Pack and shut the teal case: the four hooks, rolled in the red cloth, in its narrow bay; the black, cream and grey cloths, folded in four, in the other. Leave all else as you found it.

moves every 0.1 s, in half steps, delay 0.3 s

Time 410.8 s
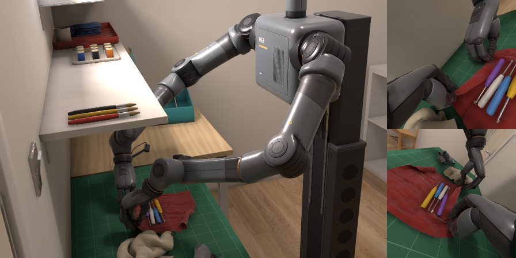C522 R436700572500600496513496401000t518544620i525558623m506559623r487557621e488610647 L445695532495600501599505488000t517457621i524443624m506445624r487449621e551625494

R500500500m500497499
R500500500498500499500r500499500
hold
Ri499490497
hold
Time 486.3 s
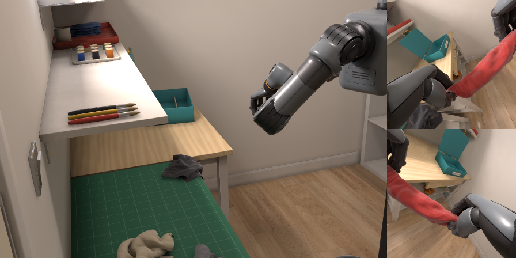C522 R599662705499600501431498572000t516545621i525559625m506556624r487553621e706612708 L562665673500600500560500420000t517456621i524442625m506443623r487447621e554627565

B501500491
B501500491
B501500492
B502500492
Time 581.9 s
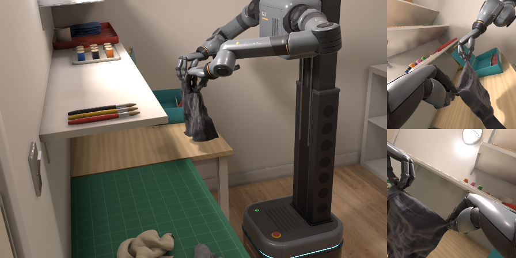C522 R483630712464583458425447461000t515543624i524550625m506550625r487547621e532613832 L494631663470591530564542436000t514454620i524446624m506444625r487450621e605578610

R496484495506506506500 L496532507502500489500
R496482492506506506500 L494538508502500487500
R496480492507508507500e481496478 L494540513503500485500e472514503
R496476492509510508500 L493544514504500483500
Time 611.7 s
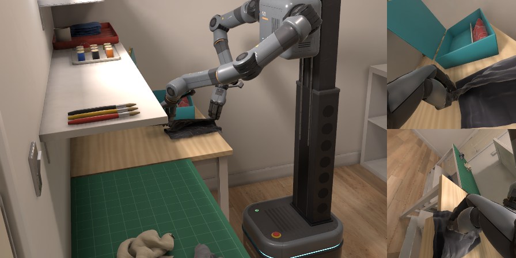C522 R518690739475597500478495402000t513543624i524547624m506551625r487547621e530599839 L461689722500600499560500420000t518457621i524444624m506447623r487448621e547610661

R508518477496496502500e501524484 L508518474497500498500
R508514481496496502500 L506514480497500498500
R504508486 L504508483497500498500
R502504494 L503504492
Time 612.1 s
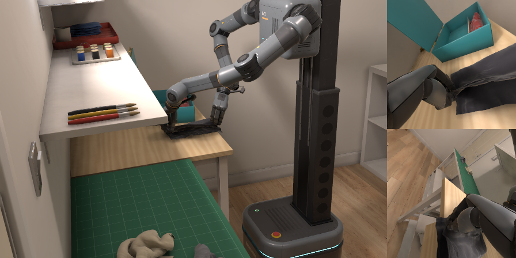C522 R520694733474596496483492402000t513543624i524547624m506551625r487547621e530605836 L463694716503600497560496420000t518457621i524444624m506447623r487448621e548611659

R501502498 L501502498
hold
hold
R502502501 L499504497
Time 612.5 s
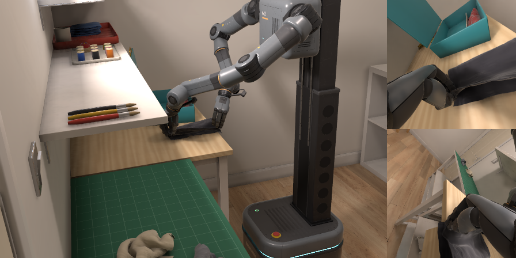C522 R521696729473596494485490402000t513543624i523547624m506551625r487547621e530608833 L464696712504600495560493421000t518457621i524444624m506447623r487448621e548612659

R502508501 L501510496
R502512501 L501512496502500501500
R502512501500498500500 L501514496
R502508501 L502512494502500501500
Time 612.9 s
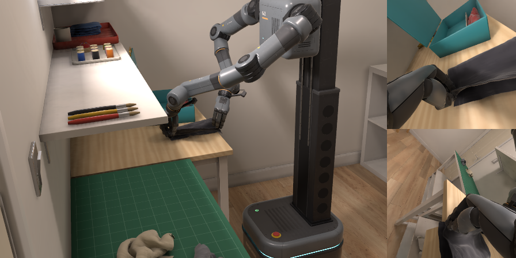C522 R521697730473596494484490402000t513543624i523547624m506551625r487547621e530609833 L464697712504600495560493421000t518457621i524444624m506447623r487448621e548612659

R502506501t507527487 L502508494t502482492
Rt506520492i499491496m500494497r500503501 L502504494502500501500t501487495i499510496m500502499r500499500
R500502500t504509497i500501500m500497498 Lt500499500i500503499m500497501r500495500
R501502498t503495500i501509501m500506500r499510501 L502502497t499507502i500498500m500495501r499493500
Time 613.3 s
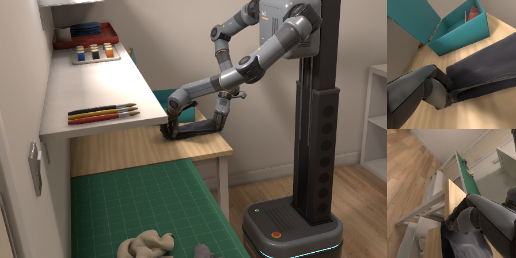C522 R521699730473596494485490402000t513543624i523547624m506551625r487547621e531610833 L464700711503600496560495420000t518457621i524444624m506447623r487448621e549613660

Rt504498500i501506501m500501500r500503500 Lt499510502i500497500m500494501r499493500
R499500497t504493500i501510500m500505500r499507500 L499502497502500501500t500511502i500495501m500494501r500495500
R499500497499500497500t503496500i500504500m500502500r500502499 Lt500506501i500496501r500497500
R499500497t501491499i501509499m500508499r499507500 L502500497t500503500i500497500m500497500r500497500
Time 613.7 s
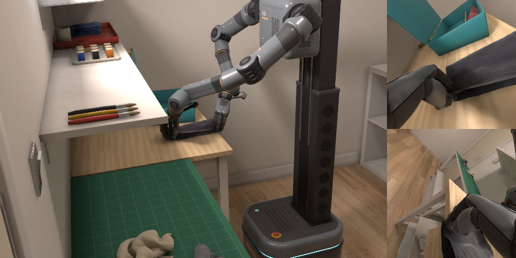C522 R521700729473596494485490402000t515541624i524553625m506555625r487553621e531610833 L464700710503600497560495420001t517460622i524443624m506443624r487443621e550614659

R499500497t499497500i500502500m500503500r500503500 L502500497t500502500i500497500m500498500r500497500
R501498496t499494500i500505500m500507500r499507500 Lt500502500i500496500m500497500r500497500
R499498494i500502500m500504500 L499500497t500502500r500497500
Rt500495500i500504500m500505500r499506500 Lt500503500i500496500m500497500r500497500
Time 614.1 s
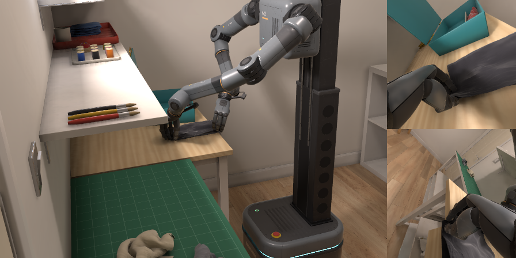C522 R521700729474596494485490402010t518534623i525561624m506559624r486559621e531610833 L465700709502600497560496420014t517468624i525438624m506438624r486438621e550614658

R499500497t500498500i500502500m500502500r500502500 L502500497t500503500i500496500
R501500496t500497500i500503500m500503500r500503500 L502500497t500503500i500496500m500498500r500498500
R501500496 L502500497t500503500i500496501m500498500r500497500
R501500496t500497500i500503500m500503500r500503500 L501500496i500497501m500498500
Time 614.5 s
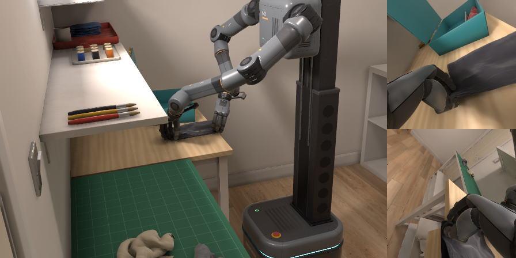C522 R521700728474596494485490402019t517529624i525564624m506565624r486565621e530611832 L465700709502600497560496420020t517471624i525435624m506435624r486435621e550614658

R502500494 L501500496i500497500e500494493
R503500492 L503502492502500501500i500498500m500499500e499496490
R503500488t500499500 L503502488m500499500
R505498482498502499500 L504500483
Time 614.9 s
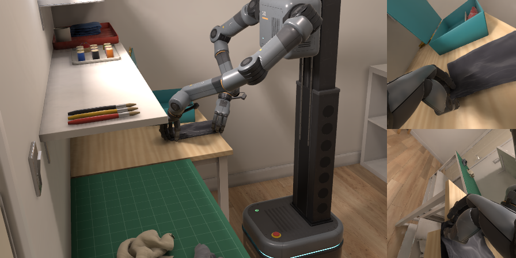C522 R521700727474596494485490402025t517527623i525567624m506568624r486568621e530611831 L465700708502600497560497420027t516474624i526431625m506432624r486432621e551614657

R507498478 L505500482502500501500i500501500
R507498478498502499500 L506500480
R506498480498502499500t500499500i500501500m500501500r500501500 L508498477502500501500t500501500r500499500
R507498483498504499500 L508498477503500502500i500501500
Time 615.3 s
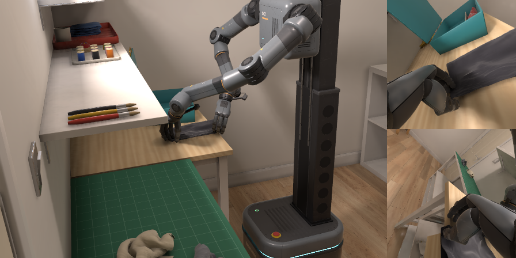C522 R522699724475597493484489402026t517526623i525568625m506568624r485569621e529613830 L466700705502600498560498420028t516474624i526429625m506431624r485431621e551613655

R506496487498504499500t500499500i500501500 L507498478i500501500m500499500
R507492493496504499500t500499500 L507492478
R508486498494506498500t500499500i500501500m500501500r500501500 L507486478500498500500
R509478501491510499500e511500512 L510480478
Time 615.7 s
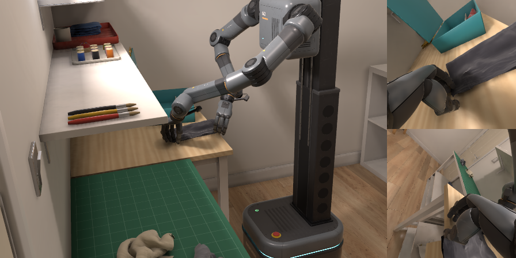C522 R524699720475597493482488402028t517525623i526569625m506569624r485569621e529615827 L467700700500600500560500420028t516475624i526430625m506431625r485431621e554613650

R510472499490512501500t500499500i500501500r500501500 L510474478500498500500
R510470499488514499500t500499500 L509468475
R509470501487516498500t500498500i500501500m500501500r500501500 L512466475500498500500t500501500r500499500
R509472501487516498500t500499500 L512464475
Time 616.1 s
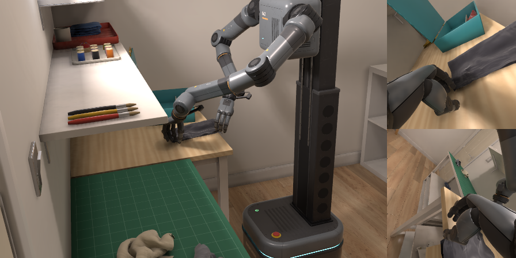C522 R525695719476596489476483404029t517524623i526570625m506570624r485570621e531616828 L469696695500600500561500421029t516475624i526431625m506430625r485431621e557612645

R509476501487514498500t500499500i500501500m500501500r500501500 L513466477500496500500t500502500i500499500m500499500
R508482506487516501500 L514466476
R508486510486516503500t500499500i500501500m500501500r500501500 L515466474500496500500m500499500r500499500
R507488514485516504500 L518464473501494498500i500499500m500499500e519474467
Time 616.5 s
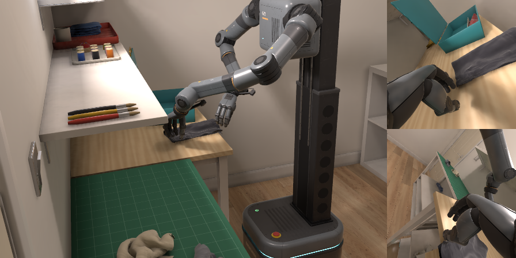C522 R527689719475595483465474410032t517523623i526571625m506571625r485571621e536617833 L472689690499600500563500422029t516476624i526431625m506430625r485430621e560608637

R508488520485518504500t500499500 L523464472501494498500i500499500m500499500r500499500
R508490524483520503500 L523464472500494500500
R507490526483518503500t500499500i500501500m500501500r500501500 L522464474498494499500t501501500i500499500m500499500r500499500
R505492528485518504500 L519466475498494499500
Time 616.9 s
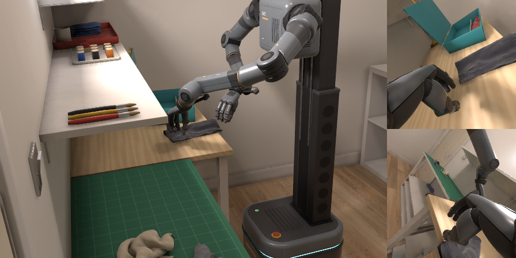C522 R529685722471593476455465418033t517522623i526572625m506572625r485572621e544619837 L475681684499600500566501425032t516477624i526429625m506429625r485429621e565604630

R505494525485516504500t500499500 L517470478500494500500t500502500i500499500m500499500r500499500
R503498521489512502500 L515476481501494498500
R501498517492510502500 L512482486t500501500
R502498508 L506490494
